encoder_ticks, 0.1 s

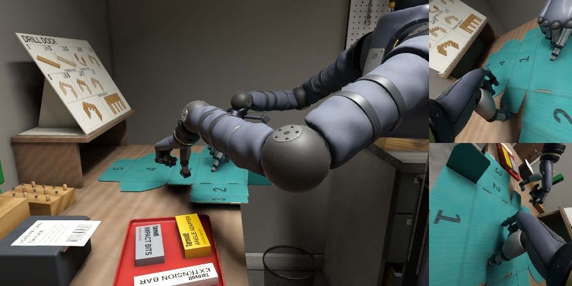R joints 44 46 -58 106 66 -56 -29, 505 -127 -5, 20 -5 -98, 28 96 1, 61, tips 13 -6 125, 13 95 127, 6 45 63, -10 42 56, -22 41 51. L joints 57 36 -68 95 52 -49 17, 596 70 31, 12 -10 -99, -75 64 -15, 27, tips 19 -19 106, 16 -78 108, 6 -44 74, -10 -40 66, -21 -39 59. Torso joints 743. Base. Camera 333 835 339, 19 -94 -27, -98 -20 0
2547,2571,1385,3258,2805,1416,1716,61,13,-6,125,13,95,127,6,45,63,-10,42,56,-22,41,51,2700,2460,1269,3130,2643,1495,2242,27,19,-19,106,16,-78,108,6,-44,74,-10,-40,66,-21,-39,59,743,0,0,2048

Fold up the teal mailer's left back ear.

2535,2568,1378,3232,2814,1430,1691,46,15,10,127,15,85,129,6,44,64,-10,43,56,-21,41,51,2647,2498,1287,3141,2614,1603,2231,27,19,-18,106,16,-78,108,6,-44,74,-10,-40,65,-21,-39,59,742,0,0,2048
